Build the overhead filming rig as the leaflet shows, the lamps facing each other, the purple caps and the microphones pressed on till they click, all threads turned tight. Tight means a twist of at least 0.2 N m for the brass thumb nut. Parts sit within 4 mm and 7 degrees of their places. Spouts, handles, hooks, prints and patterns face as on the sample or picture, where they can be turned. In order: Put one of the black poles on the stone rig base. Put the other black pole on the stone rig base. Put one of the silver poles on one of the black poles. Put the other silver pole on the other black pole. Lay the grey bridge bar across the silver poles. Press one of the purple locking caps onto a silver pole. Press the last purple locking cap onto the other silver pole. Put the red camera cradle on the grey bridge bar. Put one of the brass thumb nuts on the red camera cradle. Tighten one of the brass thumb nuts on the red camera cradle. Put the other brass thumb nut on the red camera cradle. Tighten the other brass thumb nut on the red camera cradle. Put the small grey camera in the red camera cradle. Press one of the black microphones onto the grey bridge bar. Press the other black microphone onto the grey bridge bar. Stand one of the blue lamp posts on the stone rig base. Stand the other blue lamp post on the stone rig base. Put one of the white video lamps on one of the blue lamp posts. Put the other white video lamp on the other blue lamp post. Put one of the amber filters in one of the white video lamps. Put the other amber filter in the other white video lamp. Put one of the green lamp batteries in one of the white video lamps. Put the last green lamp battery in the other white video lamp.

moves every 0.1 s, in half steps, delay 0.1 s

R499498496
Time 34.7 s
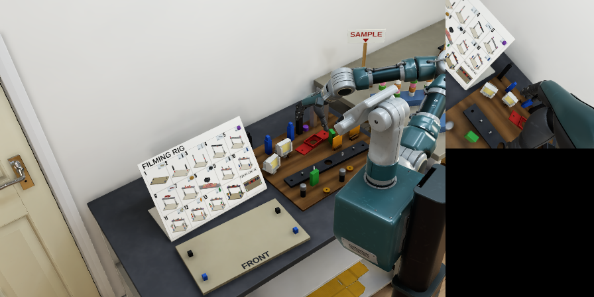C540 R545766590499600500427499568096t515488623i521606624m504606625r487607622l472604602e646709565

hold
Ri501500500r500489501l500498501
R500500498i502500500m501500500r500458494l502476507
Ri502500500m502500500r502437467l506446496
Rm502500500r503449447l507439468
Rr502476456l505461455
Rr501496479l501489465
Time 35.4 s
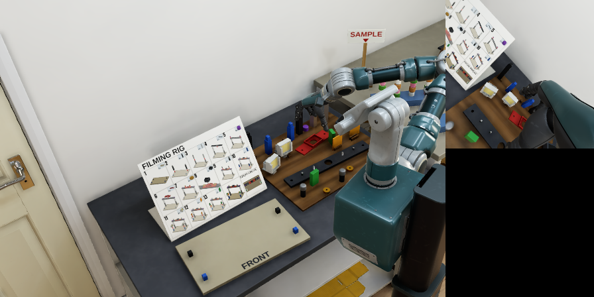C540 R545766590500600500427499568096t515488623i523605624m506606625r489543591l477550598e646709565

Rl500501483
Ri501498501r500501495
R501496504500502500500t500506501i500491501m500494500r500501496l501500497
R505492513500506500500t500511501i500486501m500488500
R511492537502508500500t500511501i500488500m500488500
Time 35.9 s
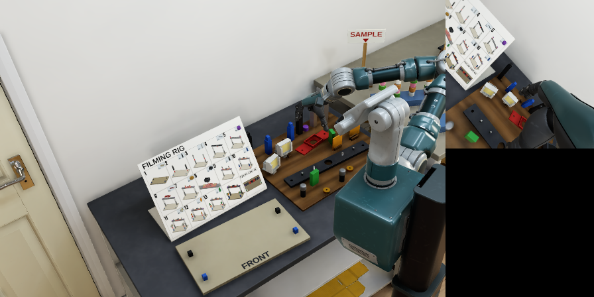C540 R545766590499600500427499568096t515489623i524602625m506605625r490540567l479539560e646709565

R515496562502508501500t500512500i500490500m500488500
R515506587502508501500t500513500i500489500m500488500
R511514600500508502500t500513500i500489500m500488500
R504524604502510500500t500513500i500489500m500488500
R496528604502510501500t500511500i500490500m500488500
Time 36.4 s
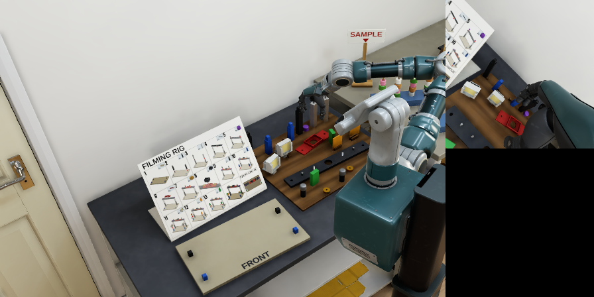C540 R549766608499600501432499573059t515509624i523582626m506585625r490540566l479539560e646712567

R490532603504512501500t500509500i500495500m500495500
R487534602502512501500t500502500i500497500m500495500
R485538600502512501500t500502500
R484540598504512501500t500503499i500496499m500497499r500500499l500500499
R484542596504510501500t501512498i500493499m500494498r500500497l500500498
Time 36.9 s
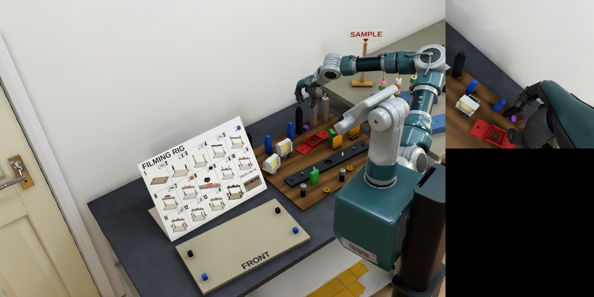C540 R546775634498600501439498579038t515520624i523573626m506573625r490540566l479539560e633709574

R485546594t500502500i500499500m500498500r500500499l500500499
R489546583503504503500t500498501i500503501m500501501r500500501l500500501
R491544564
R493536539i500502500
R495528515502502501500
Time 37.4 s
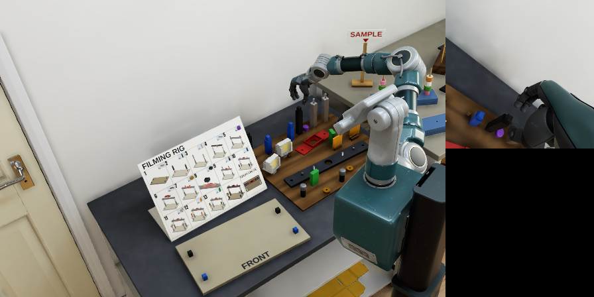C540 R543787657498600503444496582034t515523624i523572626m506571625r490540566l479539560e617715582

R498518500t500499500
hold
hold
hold
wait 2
R501496494
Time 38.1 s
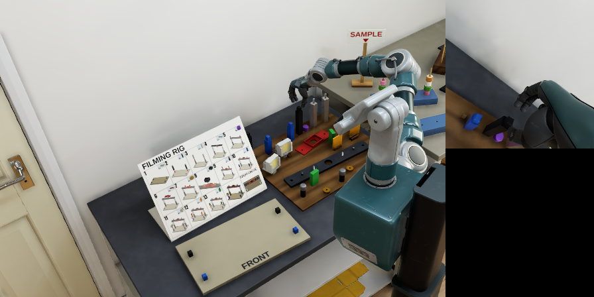C540 R542791659497600504444495583035t515521624i523572625m506572625r490540566l479539560e615717583

hold
R501496494
hold
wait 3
Re510524506
Re518538508
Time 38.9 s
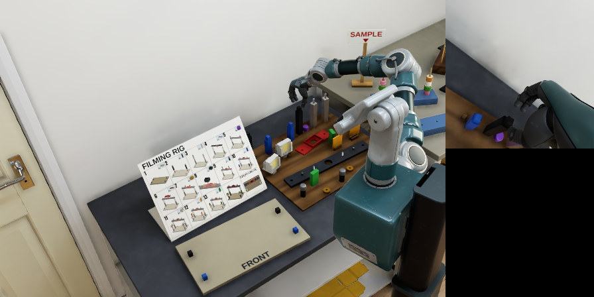C540 R542791659497600504444495583036t515521624i523572625m506572625r490540566l479539560e615716583

R501500496e522544507
Re518540506
Re514542507
Re512538505
Re508538506
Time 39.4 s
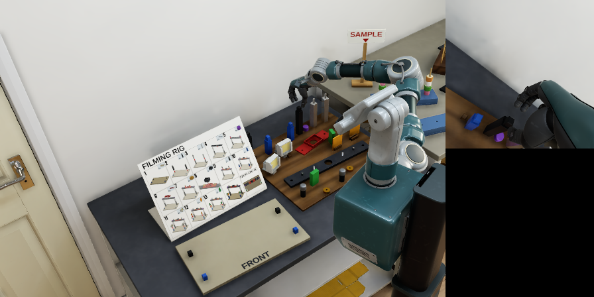C540 R542791659497600504444495583036t515521624i523572625m506572625r490540566l479539560e620725585

hold
hold
hold
R501516496t500501500i500499500m500499500
R501534496502498500500
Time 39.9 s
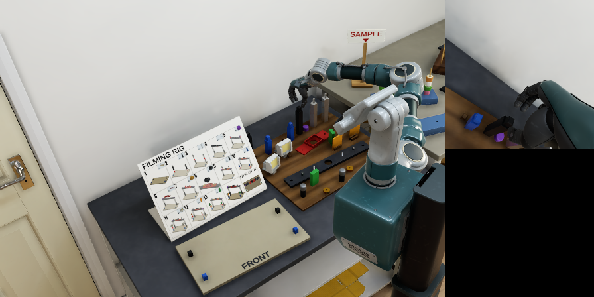C540 R542791659497600504444495583035t515521624i523572625m506572625r490540566l479539560e621730585

R503548495
R501548496t500503500i500497500m500497500
R499544496t500505500i500495500m500495500
R500534498t500505500i500495500m500495500
R500518498t500505500i500495500m500495500
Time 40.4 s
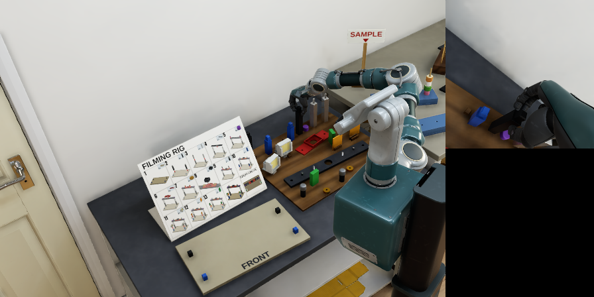C540 R542803659497600504444495582027t515526624i523568625m506568625r490540566l479539560e619731586

R501506498500500500500t500505500i500495500m500495500
Rt500504500i500495500m500495500
Rt500499500i500495500m500497500
Rt500509497i500496498m500496498r500500499l500500499
Rt502520493i499493497m500493496r500500497l501500497
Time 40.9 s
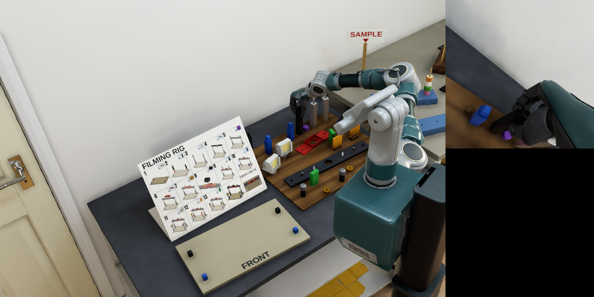C540 R542804659497600504444495582020t515528625i524562626m506562626r490540566l479539560e618731586

Rt503528490i498490496m500490495
Rt503525491m500489495r500500497l501501497
Ri498488496m499488495r500500497l501500497
R499490496t502524491r500500497e494490499
R499478496r500500497l500500498e493480497
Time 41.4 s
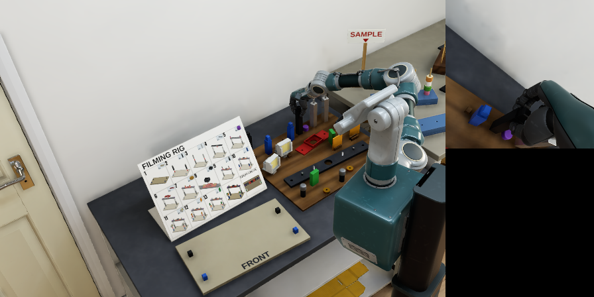C540 R542805659497600504444495582016t516531624i523563625m506562625r490540562l479539555e618731586

R499470496e493476497
R501472496r500501497l500500498e495480497
R501480496
Rl500501498
hold
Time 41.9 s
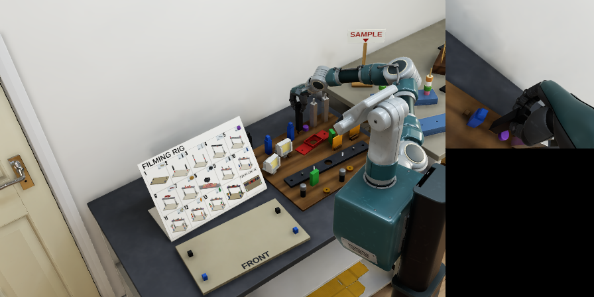C540 R542799659497600504444495582016t515531624i523563625m506562625r491540558l479539553e617725585

Rr499501499
hold
Rl500501499
Rr500501499e501514504
Re511524502
Re511530504
hold
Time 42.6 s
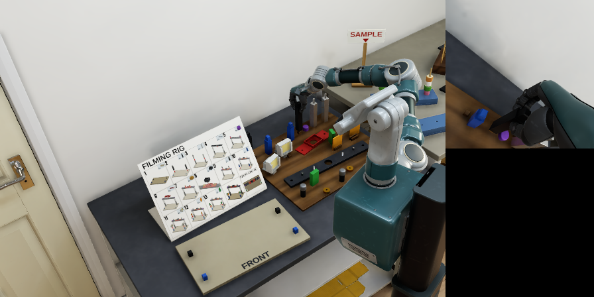C540 R542799659497600504444495582016t515531624i523563625m506562625r490542556l478541551e618727585

Re502514501
hold
hold
hold
R500478492
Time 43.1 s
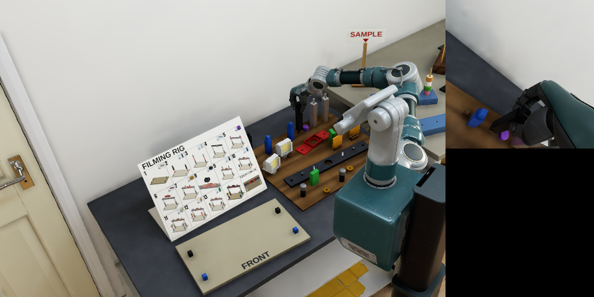C540 R542799659497600504444495582016t515531624i523563625m506562625r490542556l478541551e620730585

R503458485500502500500e508474492
R506434466e519454485
R510424448500502500500e534458480
R514422431500504500500
R518430420
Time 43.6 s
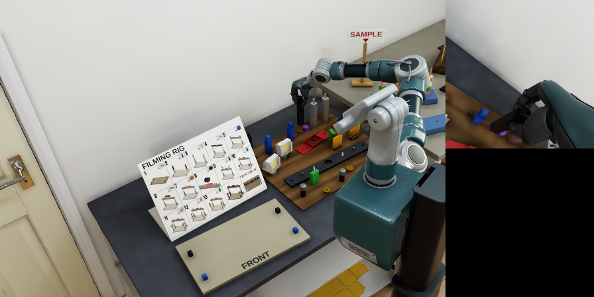C540 R544786652497600504445495583016t515531624i523563625m506562625r490542556l478541551e624723583

R516440410500502498500
R514450402500504498500
R512458396
R514464394500504498500
R514468394500504498500
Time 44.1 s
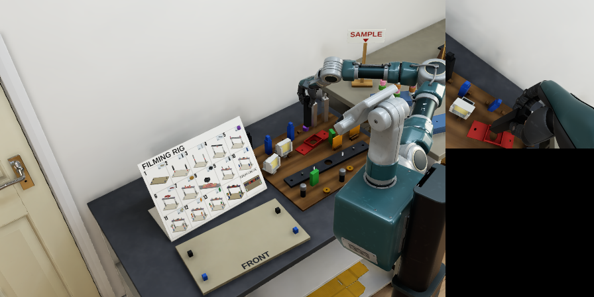C540 R548773629497600505447494585016t515531624i523563625m506562625r490542556l478541551e639724576

R514470394500504498500
R513472392
R512474394498502499500
R511480399498504499500
R511484409
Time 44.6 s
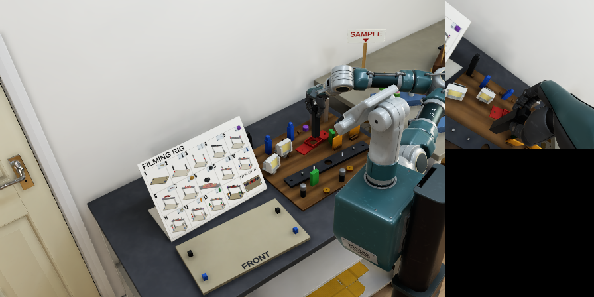C540 R551766603498600505450494587016t515531624i523563625m506562625r490542556l478541551e647730572

R509494432500504498500
R504502458500506498500
R502504481
hold
hold
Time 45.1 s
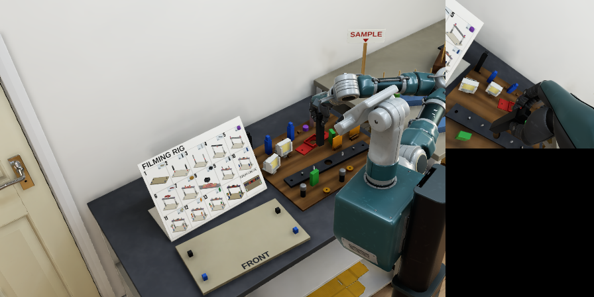C540 R553766591499600506453495588016t515531624i523563625m506562625r490542556l478541551e648730572

hold
hold
R501498498
R506498499500502500500
R511498502500504502500
R514498505500504502500
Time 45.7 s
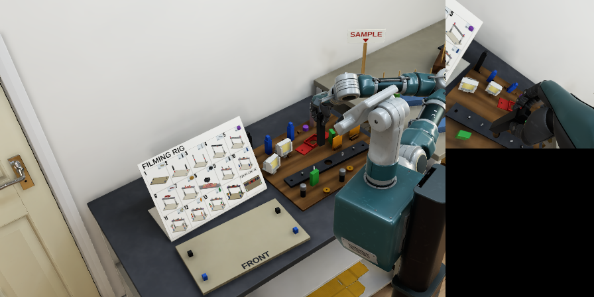C540 R554766592499600505454495589016t515531624i523563625m506562625r490542556l478541551e648731572

R516498506500506500500
R518498508500506500500e513524493
R520498508500508500500e515526492
R520500506500506502500e511536493
R517502504500506500500
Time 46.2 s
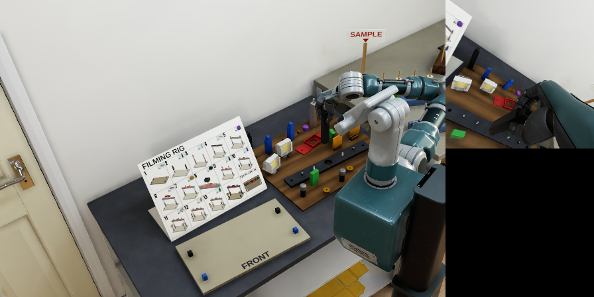C540 R559765594498600505459495591016t515531624i523563625m506562625r490542556l478541551e651736570

R513504503498504500500
R508504500498504500500
R502504500499502502500
R497502497
R492502494498498500500
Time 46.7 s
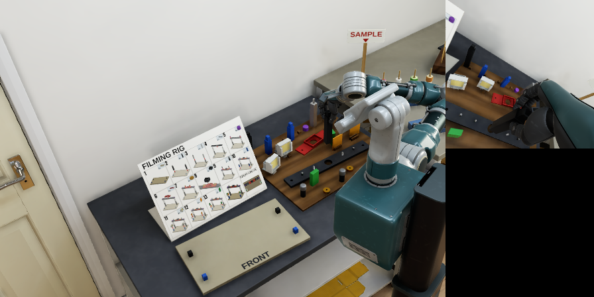C540 R561767595497600504462495592016t515531624i523563625m506562625r490542556l478541551e652742570

R488500493
R484500492500496500500
R481498490500494500500
R479496489500492500500e504364464
R479492489502494500500e498418484
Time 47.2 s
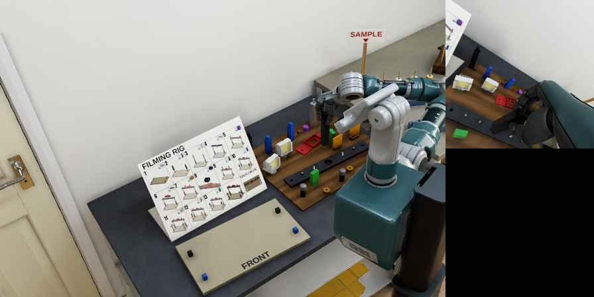C540 R557767594497600503458496591016t515531624i523563625m506562625r490542556l478541551e651737570

R486486491504496499500t501523492r500501499
R486490491502496500500
R484494494502494500500
R486494493502496500500
R490494494
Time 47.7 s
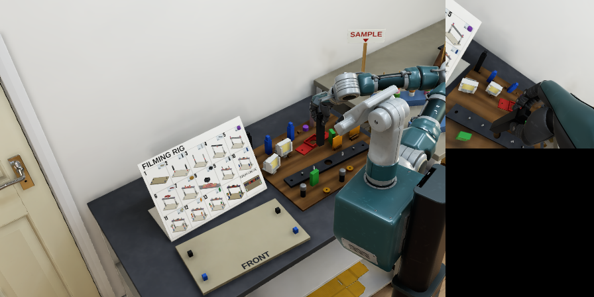C540 R553766592498600504454495589016t515531624i523563625m506562625r490543556l478542551e649720568

R495496495502498500500
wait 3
R499498496
hold
R501498498
hold
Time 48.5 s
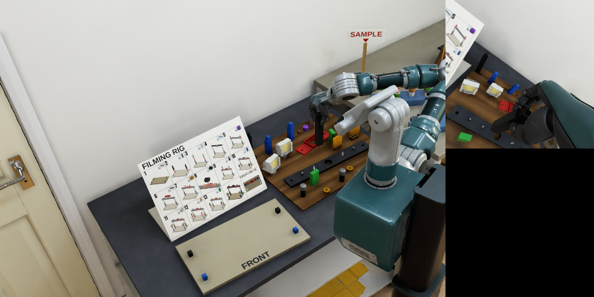C540 R552765592498600505453495588016t515531624i523563625m506562625r490543556l478542551e648718568

hold
hold
R508508500499498502500
R515516503497496507500
R519522504498494511500
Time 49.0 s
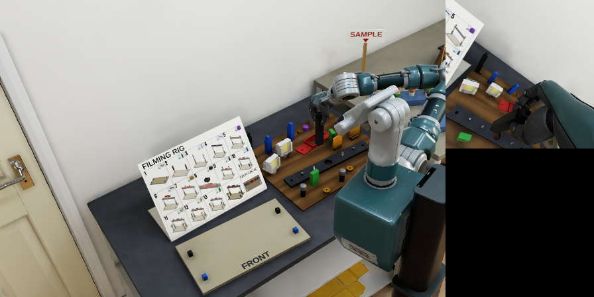C540 R553766592498600505452495588016t515531624i523563625m506562625r490543556l478542551e650721568

R515524503498492511500e492728518
R510534498497490513500e470730497
R504542493495492512500e476670477
R481538480496496507500
R456528469498498500500t503524491e490482517
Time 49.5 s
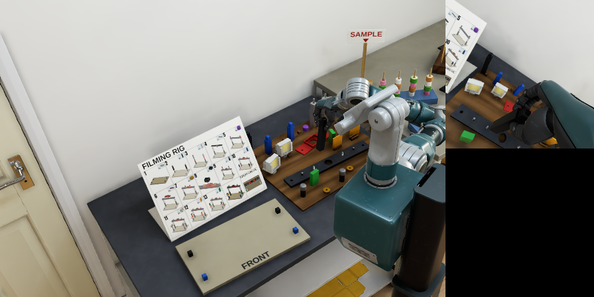C540 R556773593487599501448492585016t515531624i523562625m506562625r490543556l478542551e648768568

R448514465501500496500e477458534
R451508466501502494500e445498538
R453502468501504494500e421540537
R451502466501504494500e407552534
R439504451503504493500e381542535
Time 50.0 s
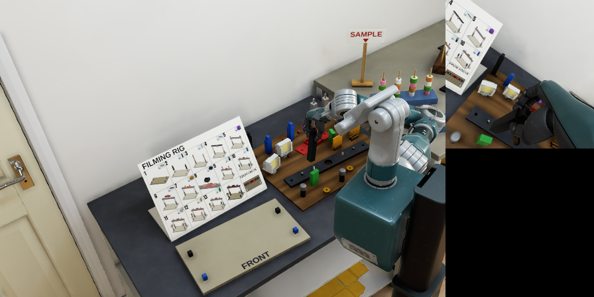C540 R545778586489599500448494585016t515531624i523563625m506562625r490543556l478542551e637768576

R423502434504506491500e360516542
R414502422505506488500e354484543
R419506419506506490500e378444539
R428514414e398420530
R434518411501502498500e403416523
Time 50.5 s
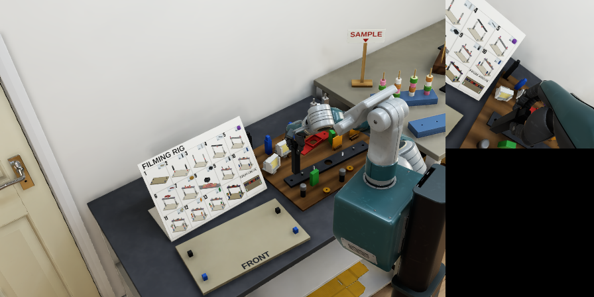C540 R527780570497600504452495587016t515531624i523563625m506562625r490543556l478542551e604770586

R438522412e397428508
R438524414e394442494
R450536428e418460491
R465550449500500500500e444472491
R483556473e474480494
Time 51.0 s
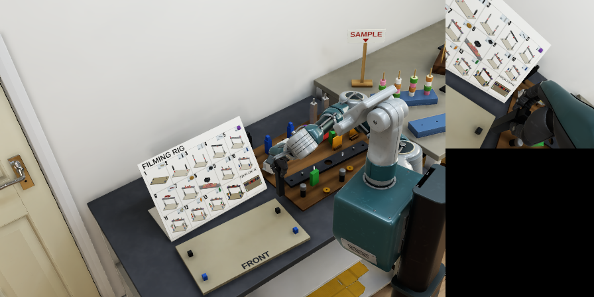C540 R512786550498600505452495588016t515531624i523563625m506562625r490543556l478542551e578753587

R493552489e494482499
R499536496e502488501
hold
hold
hold
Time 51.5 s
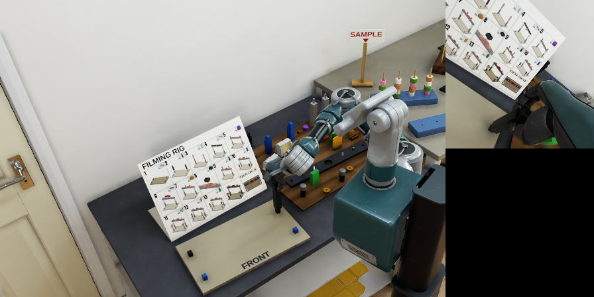C540 R509797546498600505453495588016t515531624i523563625m506562625r490543556l478542551e574749586

hold
hold
Re502476501
Re496450499
Re498438499
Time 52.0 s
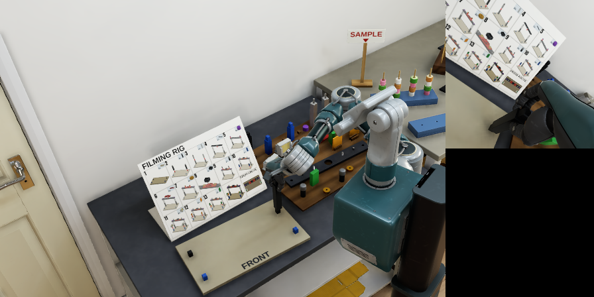C540 R509797546498600504452495588016t515531624i523563625m506562625r490543556l478542551e574748586

Re497434497
R500498498500502500500e494444493
Re500470498
hold
hold
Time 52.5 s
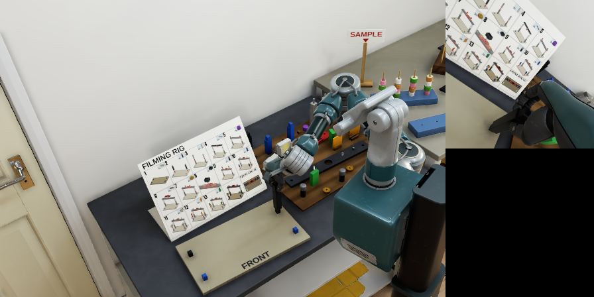C540 R509797546498600504453495588016t515531624i523563625m506562625r490543556l478542551e573735585

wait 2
R501500498502498500500
R502504500502494500500
R502506501502492500500
R502510501
R502510500
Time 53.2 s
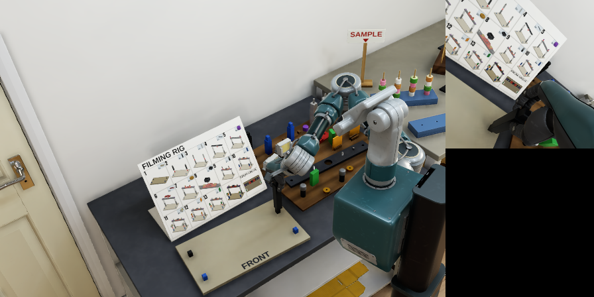C540 R510798547498600505450495587016t515531624i523563625m506562625r490543556l478542551e574735586

R500510498
R499510496
R500498498
R501498498500500500500
hold
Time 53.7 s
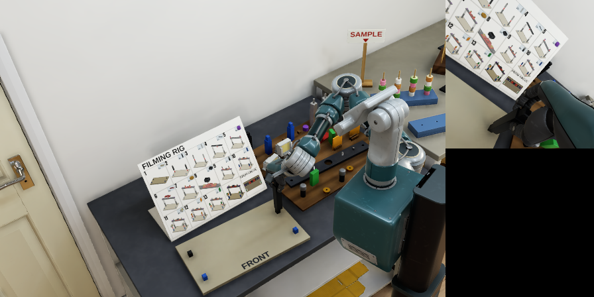C540 R510798547498600505449494586016t515531624i523563625m506562625r490543556l478542551e574736586

R501500496
hold
hold
R501496498
R501492498
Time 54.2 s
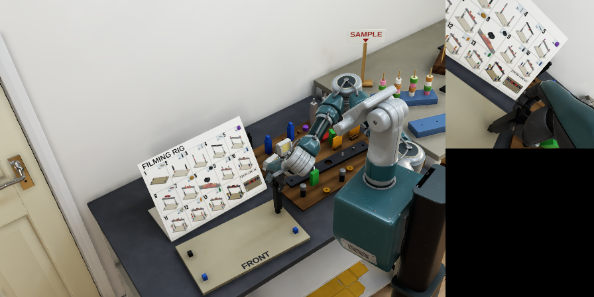C540 R510798547498600505450494586016t515531624i523563625m506562625r490543556l478542551e574736586

hold
hold
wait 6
R497500497
R497502497498500500500
R497506495
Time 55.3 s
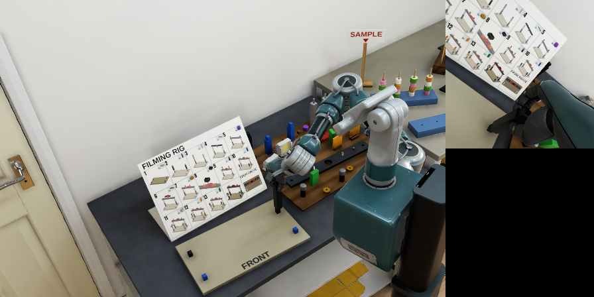C540 R510798547498600505450494586016t515531624i523563625m506562625r490543556l478542551e575735586

R499508496
R499508496
R500508498
R501506498
hold
